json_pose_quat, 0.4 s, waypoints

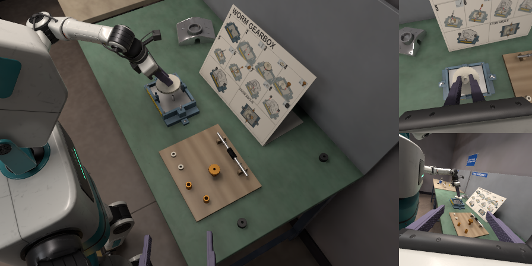R 280 -266 234, 47 87 -12, 88 -45 14, 128. L 498 285 112, 45 0 -89, 0 -100 0, 23. Base. Camera 250 -445 936, 25 48 -84, 88 -48 -2
{"right": {"position": [0.280, -0.266, 0.234], "rotation": [0.299, -0.613, -0.428, -0.593], "gripper": 0.128}, "left": {"position": [0.498, 0.285, 0.112], "rotation": [0.001, 0.973, -0.001, 0.231], "gripper": 0.023}, "base": [0.000, 0.000, 0.000]}

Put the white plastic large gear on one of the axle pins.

{"left": {"position": [0.499, 0.310, 0.090], "rotation": [-0.005, 0.973, 0.024, 0.231], "gripper": 0.000}}
